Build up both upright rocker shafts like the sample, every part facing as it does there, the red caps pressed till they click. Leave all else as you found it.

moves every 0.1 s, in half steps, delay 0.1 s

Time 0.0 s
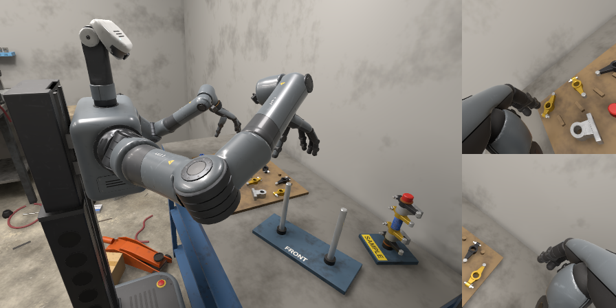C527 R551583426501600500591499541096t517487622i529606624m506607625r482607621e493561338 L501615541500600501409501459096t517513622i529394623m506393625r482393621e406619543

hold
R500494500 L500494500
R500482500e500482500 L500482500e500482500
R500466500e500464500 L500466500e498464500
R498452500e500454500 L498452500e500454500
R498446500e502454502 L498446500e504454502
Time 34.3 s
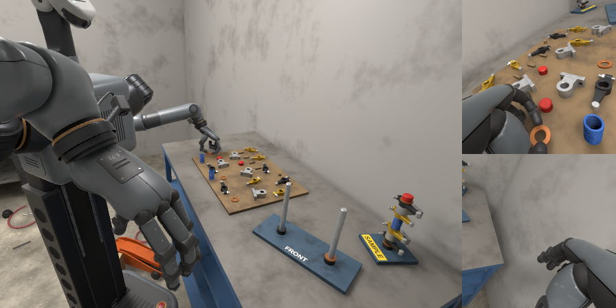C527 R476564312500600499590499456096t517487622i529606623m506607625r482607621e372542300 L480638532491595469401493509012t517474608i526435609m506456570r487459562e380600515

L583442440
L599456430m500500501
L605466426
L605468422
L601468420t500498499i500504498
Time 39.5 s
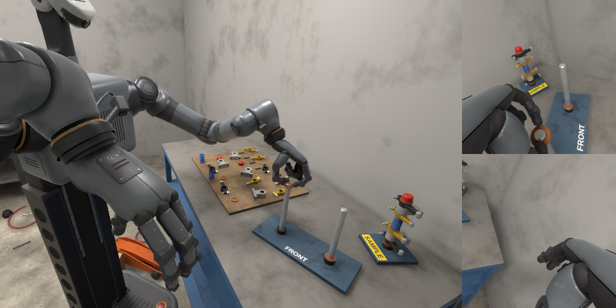C527 R476564312500600500590499456096t517487622i529606623m506607625r482607621e372542300 L545600404490595469401493509013t518474608i526435609m506456568r487458560e482595491

Lm500500501r500500501
hold
L500498500
hold
hold
hold
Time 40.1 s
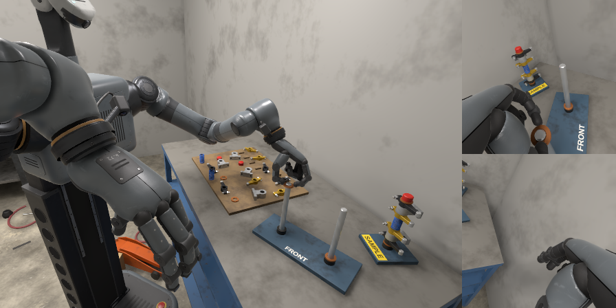C527 R476564312500600500590499456096t517487622i529606623m506607625r482607621e372542300 L545600404490594469401493509013t518475608i526435609m506456568r487458560e482595490

L500526502
L500554502
L500576500
L500586500
L500590500e476522512
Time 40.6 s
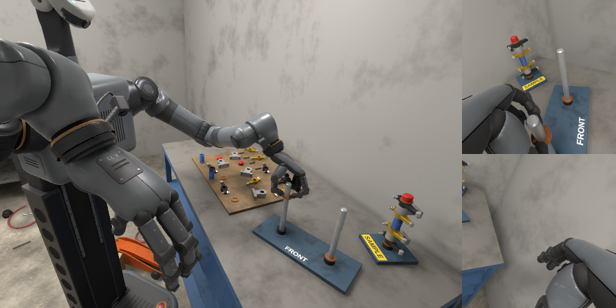C527 R476564312500600500590499456096t517487622i529606623m506607625r482607621e372542300 L546612404490595469401492509013t518475608i526435609m506456568r487458560e479598492

R500500502 L498590502
L498588504
L500584502
L500568502
L498546502t500498499i500504498
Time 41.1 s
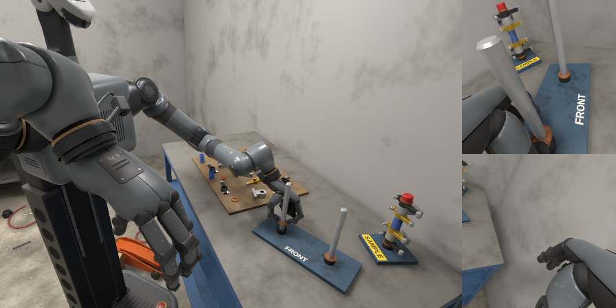C527 R476564312500600500590499456096t517487622i529606623m506607625r482607621e372542300 L546635404490594469401492509013t518475608i526435609m506456568r487458560e472605494

L498524502t499498499
Lt499499499i500503498
Li500504498
L500500500502500500500i500504499
hold
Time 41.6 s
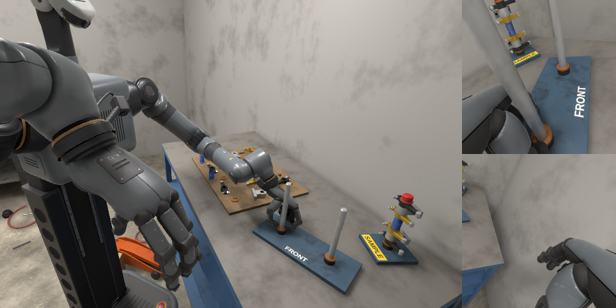C527 R476564312500600500590499456096t517487622i529606623m506607625r482607621e372542300 L546640404490595469401493509013t518474608i526435609m506456568r487458560e470606494

hold
L500502500t500499500i500502499
L500504500i500501500
L498504500t500501500i500499500
Lt500502500i500498500
Lt500503500i500498500
